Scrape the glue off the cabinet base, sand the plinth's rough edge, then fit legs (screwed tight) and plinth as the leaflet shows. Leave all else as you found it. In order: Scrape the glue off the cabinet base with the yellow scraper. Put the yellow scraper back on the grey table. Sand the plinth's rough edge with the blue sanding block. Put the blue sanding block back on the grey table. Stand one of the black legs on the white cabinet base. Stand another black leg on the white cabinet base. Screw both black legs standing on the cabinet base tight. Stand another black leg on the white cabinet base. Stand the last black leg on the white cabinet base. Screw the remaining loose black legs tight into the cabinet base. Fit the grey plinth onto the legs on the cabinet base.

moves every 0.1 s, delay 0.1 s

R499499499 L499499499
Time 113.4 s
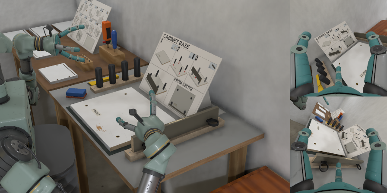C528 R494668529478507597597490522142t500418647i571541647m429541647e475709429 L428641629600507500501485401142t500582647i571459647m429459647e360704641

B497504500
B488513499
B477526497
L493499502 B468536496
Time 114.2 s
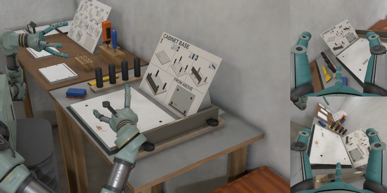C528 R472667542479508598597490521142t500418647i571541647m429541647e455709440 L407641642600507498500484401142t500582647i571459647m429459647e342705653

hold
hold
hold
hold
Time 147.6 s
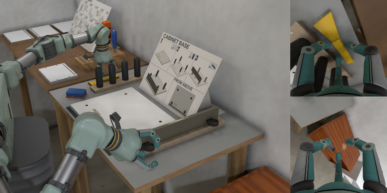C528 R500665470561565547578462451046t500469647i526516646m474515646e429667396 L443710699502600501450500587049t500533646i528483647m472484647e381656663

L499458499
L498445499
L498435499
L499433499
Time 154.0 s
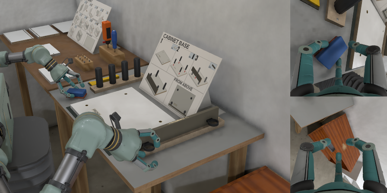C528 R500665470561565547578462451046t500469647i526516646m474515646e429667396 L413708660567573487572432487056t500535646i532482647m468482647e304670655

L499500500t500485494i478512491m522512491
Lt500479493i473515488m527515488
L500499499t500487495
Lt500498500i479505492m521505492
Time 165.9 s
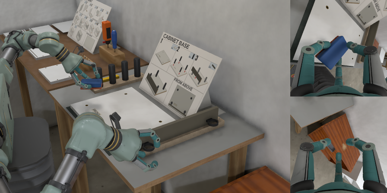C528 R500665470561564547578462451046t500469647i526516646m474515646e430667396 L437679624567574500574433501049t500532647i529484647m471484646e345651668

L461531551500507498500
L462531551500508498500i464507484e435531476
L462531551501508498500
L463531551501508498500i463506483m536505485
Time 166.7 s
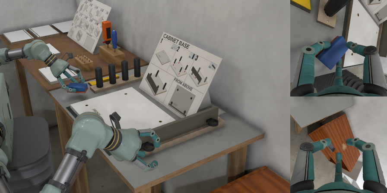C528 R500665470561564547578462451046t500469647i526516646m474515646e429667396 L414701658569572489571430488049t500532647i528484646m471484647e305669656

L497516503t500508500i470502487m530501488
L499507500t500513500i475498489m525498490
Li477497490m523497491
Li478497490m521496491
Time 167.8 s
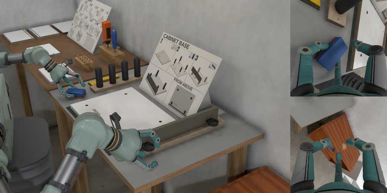C528 R500665470561564547578462451046t500469647i526516646m474515646e430667397 L412708660569572488571430487062t500545647i529478645m470479645e303671655

Li492497499m508495499
Li493496499m506494499
Li495496500m505494500
Li496496500m503494500
Li498496500m502494500
Li499496501m501494500
Li501496501m500494500
Li502496501m498497501
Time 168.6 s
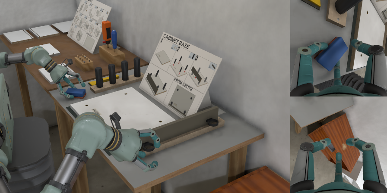C528 R500665470561565547578462451046t500469647i526516646m474515646e430667397 L412709660569572488571431487066t500545647i530476646m469475645e303671655

Li503497500m497498501
Li503498500m496500501
Li504499500m495500501
Li504500501m495500501
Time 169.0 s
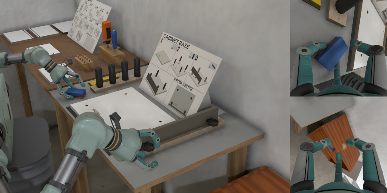C528 R500665470561564547578462451046t500469647i526516646m474515646e430667397 L412709660568572488571431487070t500545647i533473646m467474646e303671655

Li505500501m496498501
L499494499i505501500m496499500
L499486499i505501500m496500500
L499473499i503503500m496501500
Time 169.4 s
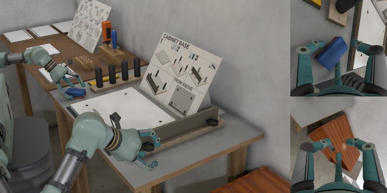C528 R500665470561565547578462451046t500469647i526516646m474515646e430667397 L412708660568572488571431487074t500545647i538475647m462474647e303671655

L500460500i501503500m499503500
L500450500
L500444500i499501500e511494508
L499446499
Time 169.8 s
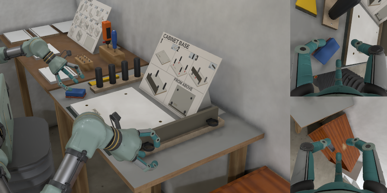C528 R500665470561564547578462451046t500469647i526516646m474515646e430667397 L412695660568572488571431487075t500545647i540477647m460477647e304669656

L499452499
L499465499
L499480499
hold
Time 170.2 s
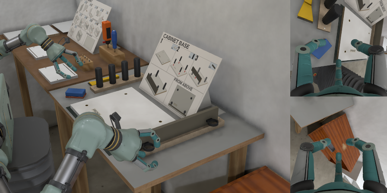C528 R500665470561565547578462451046t500469647i526516646m474515646e430667397 L412681660568572488571431487074t500545647i539478647m460477647e308667658

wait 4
L500499499
L500499498
hold
L500499499
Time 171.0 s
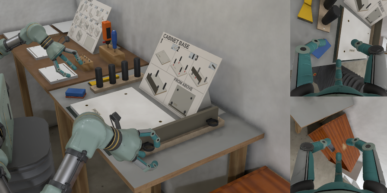C528 R500665470561565547578462451046t500469647i526516646m474515646e430667397 L412680660568572488571431487074t500545647i539478647m460477647e309666658

hold
hold
B502504499
B506514497
B513528493
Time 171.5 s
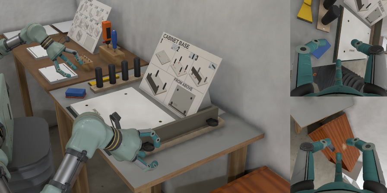C528 R500665470561564547578462451046t500469647i526516646m474515646e430667397 L412680660568572488571431487074t500545647i539478647m460477647e309666659

B519541489
B524550487
B525554486
B525552487
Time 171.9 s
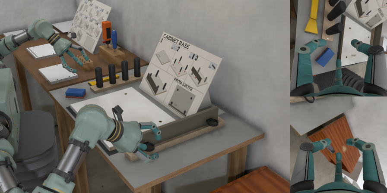C528 R501665482562564545577462449046t500469647i526516646m474515646e430667411 L419680675568572487570431485074t500545647i539478647m460477647e315666676

B521545488
B516533492
B509519495
hold
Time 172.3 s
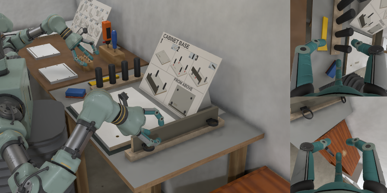C528 R504665500563565542575462446046t500469647i526516646m474515646e428667429 L428681694567572484570431483074t500545647i539478647m460477647e324666698

hold
hold
hold
hold
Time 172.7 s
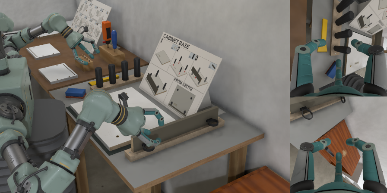C528 R503665498564564543575462446046t500469647i526516646m474515646e428667430 L428679694568572484570431482074t500545647i539478647m460477647e325666700

hold
hold
hold
hold
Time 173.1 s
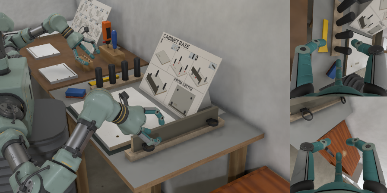C528 R504665500563565543575462446046t500469647i526516646m474515646e429667431 L429680695567572484570431482074t500545647i539478647m460477647e325666700

L503497493500497507500t500491500i492504500m507504500
L507496488501495514500t500488500i489506500m511506500
L511495483501492520500t500488500i489506500m511506500
L511495482501491521500t500496499i495503499m505503499
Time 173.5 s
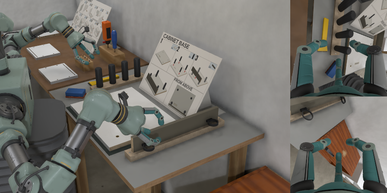C528 R504665499563564543575462446046t500469647i526516646m474515646e429667431 L429680693563576486574435484062t500538647i534480647m465480647e328664701

L511495481501491521500t500488496i486508495m514508495
L510495481501491521500t500497499i496502499m504502499
L511495482501491522500t500492498i491505497m509505497
L511495482501491522500t500504502i505497502m496498502
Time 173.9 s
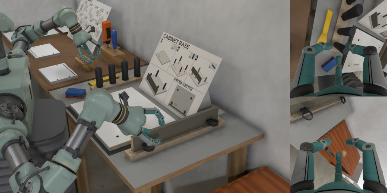C528 R504665499563565543575462446046t500469647i526516646m474515646e429667431 L432679687544590493589456491036t500527645i522487644m477487644e345657706

L511495482501492522500t500504502
L511496481501492521500
L511497481501491521500
L510498483501491520500
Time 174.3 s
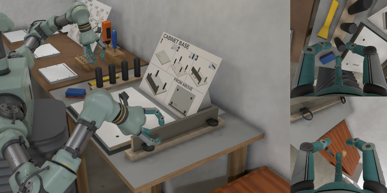C528 R504665499563565543575462446046t500469647i526516646m474515646e429667431 L436678681520598498598480500044t500530647i526485646m474485646e365651707

L507502487501494515500
L504507492500496509500
L500507497500499504500
hold
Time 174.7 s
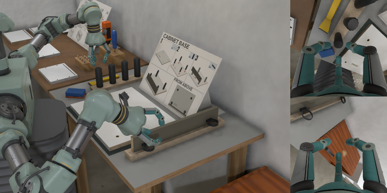C528 R504665499563565543575462446046t500469647i526516646m474515646e429667431 L438679677502600500600498508045t500531647i527484646m474485646e378646705

hold
R499499500 L499499500
hold
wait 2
L499507500
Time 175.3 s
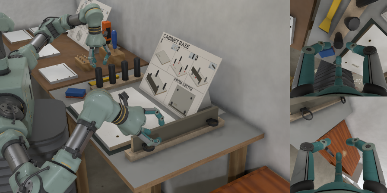C528 R504665499563565543575462446046t500469647i526516646m474515646e429667431 L438680676500600500600500508045t500531647i527484646m474485646e379647704

L499516500
L499524500
L499526500
L499526500
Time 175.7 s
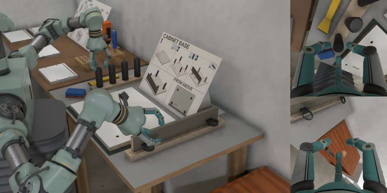C528 R504665499563564543575462446046t500469647i526516646m474515646e429667431 L438686677500600500600500508045t500531647i527484646m474485646e378649705

L499523500t500495500i497502501m503502501
L499516500t500488500i491506501m510506501
L499509499t500487500i490506500m510506500
Lt500494500i489506500m510506500
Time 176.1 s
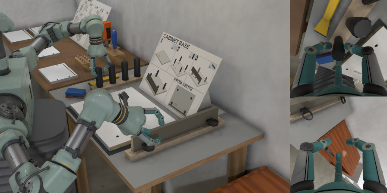C528 R504665499563565543575462446046t500469647i526516646m474515646e429667431 L438693677500600500600500508033t500523647i522487647m479488647e377653706

Lt500496498i494503497m507504497
Lt500487493i483510490m517510490
Lt500478488i473515482m526515482
Lt500476487i471516481m529516480
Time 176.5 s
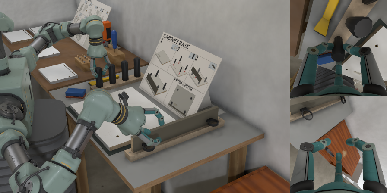C528 R504665499563564543575462446046t500469647i526516646m474515646e429667431 L438694676500600500600500508028t500521647i520489647m481489647e377653706

Li471516481
L499494499m529517481
L498485498
L495478488500498500500
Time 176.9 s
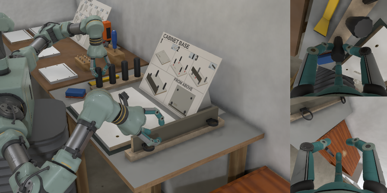C528 R504665499563565543575462446046t500469647i526516646m474515646e429667431 L438693676500600500600500508027t500520646i520489646m481489647e377653706

L489479471500496500500
L488483453500493500500
L491488441500490500500
L500491435500486500500
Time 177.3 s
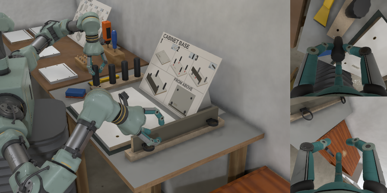C528 R504665499563564543575462446046t500469647i526516646m474515646e429667431 L435687667500600500599500513027t500520646i520489646m481489647e379651705

L511495434500482500500e558496483
L521498435499479500500
L525499436499478500500
L527500436499477500500
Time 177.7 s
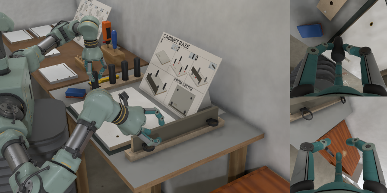C528 R504665499563565543575462446046t500469647i526516646m474515646e429667431 L438686645500600501595500533027t500520646i520489646m481489647e397649699

L527499436499477500500
L527499436499477500500
L527499437500477499500
L527499437500477499500
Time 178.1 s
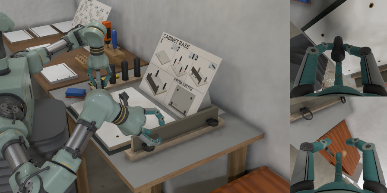C528 R504665499563565543575462446046t500469647i526516646m474515646e429667430 L447686623500600500583500556027t500520646i520489646m481489647e419650685

L527499437500477499500e549500446
L526499437499477500500e544499443
L526499437499477500500e539498442
L526499437499477500500e534495441
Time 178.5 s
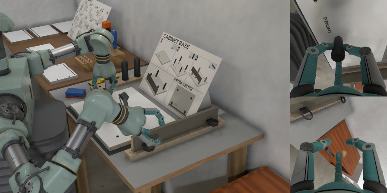C528 R504665499563564543575462446046t500469647i526516646m474515646e429667430 L456686601500600500565500576027t500520646i520489646m481490647e436650666

L527499437500478499500
L527499438500478499500
L526499438500478499500
L524499443499479499500e517495441
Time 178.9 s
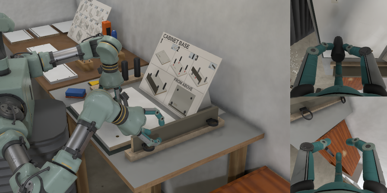C528 R504665499563564543575462446046t500469647i526516646m474515646e429667431 L465686579500600501543500590027t500520646i520489646m481490647e446649646

L520500451499482499500e511493451
L516501463499487499500e507496462
L510502475
L505503485
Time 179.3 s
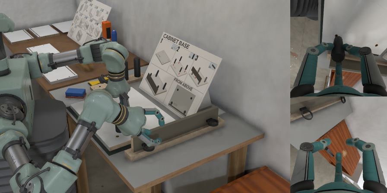C528 R504665499563564543575462446046t500469647i526516646m474515646e429667431 L471686562500600500524500597027t500520646i520489646m481490647e450647628

hold
hold
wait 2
L499498501500499500500
hold
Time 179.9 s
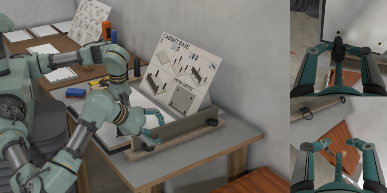C528 R504665499563564543575462446046t500469647i526516646m474515646e429667431 L472687560500600500523500597027t500520646i520489646m481490647e451647624

Li471516481m530516480
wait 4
L498498502
hold
hold
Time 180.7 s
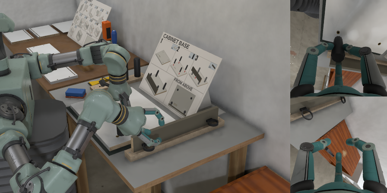C528 R504665499563564543575462446046t500469647i526516646m474515646e429667431 L472687560500600500522500597027t500520646i520489646m481489647e451647624

hold
hold
L493500505
L489502508
L486504511
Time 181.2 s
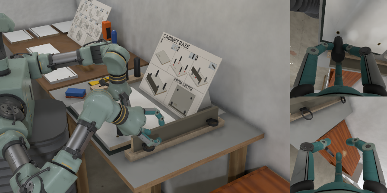C528 R504665499563564543575462446046t500469647i526516646m474515646e429667431 L472687560500600500522500597027t500520646i520489646m481489647e451647624

L487504510
L490504508
L494503504
L497503502
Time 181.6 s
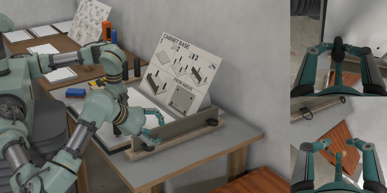C528 R504665499563564543575462446046t500469647i526516646m474515646e429667431 L468689563500600500522500597027t500520646i520489646m481489647e451649629

L498503501
L498503501
L499503501
L499503500
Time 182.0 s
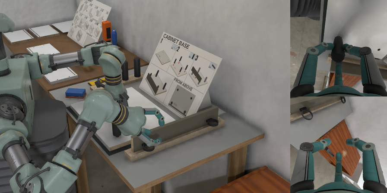C528 R504665499563564543575462446046t500469647i526516646m474515646e429667431 L468690564500600500522500597027t500520646i520489646m481489647e451651629

L499503500
L498502499
hold
hold
L498500500500523500500
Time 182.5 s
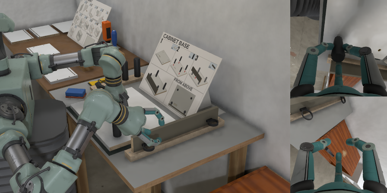C528 R504665499563564543575462446046t500469647i526516646m474515646e429667431 L468691564500600500522500597027t500520646i520489646m481489647e451651629

L498501500500545500500
L498501500500563500500
L498501500500568500500e498487502
L498500500500570500500
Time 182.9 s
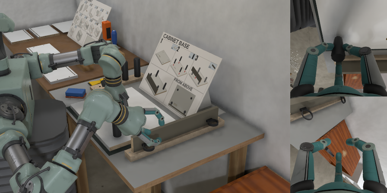C528 R504665499563564543575462446046t500469647i526516646m474515646e429667431 L468691564501600500557500582027t500520646i520489646m481490647e450648630

L498501500500570500500
L497501500500570500500
L497501501501567500500t500482492i477512488m524512487
L497501501501550500500t500494498i492504497m509504497
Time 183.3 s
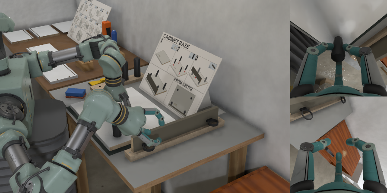C528 R504665499563564543575462446046t500469647i526516646m474515646e429667431 L468692563501600500599499516027t500520646i520489646m481490647e449643631

L498501501500530500500t500501500i501500500m499500500e500498499
L498501501500513501500t500502500i502499500m499499500
Lt500503500i503499500m498498500
Lt500503500i503498500m497497500
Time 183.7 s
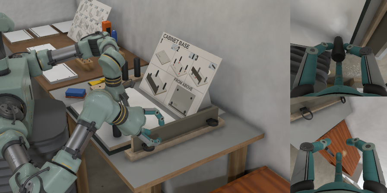C528 R504665499563564543575462446046t500469647i526516646m474515646e429667431 L468692563501600500596499472031t500523647i521488647m479490647e449640631

Lt500508500i506497500m493495500
Li504497500m495496500
Lt500504500
hold
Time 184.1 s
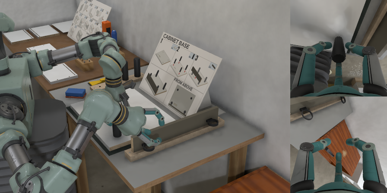C528 R504665499563564543575462446046t500469647i526516646m474515646e429667431 L468692563500600500596500471044t500530647i526485647m474485647e449641631

L498492501
L498479501
L498466507500498499500
L496457517500494499500
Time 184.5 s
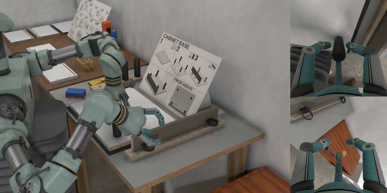C528 R504665499563564543575462446046t500469647i526516646m474515646e429667431 L468690563500600500596500471046t500531647i527485647m473484647e449639631

L494461534500489500500
L491474552500483500500
L489488565500479500500
L488497572500476500500e477508562
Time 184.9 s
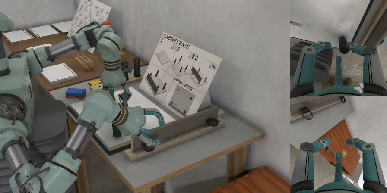C528 R504665499563564543575462446046t500469647i526516646m474515646e429667431 L467678572500600500598500481046t500531647i527485647m473484647e444631638

L487499573500476500500e474512561
L488500572500476500500e470512559
L488499572500476500500e465507556
L488499572500476501500e462505552
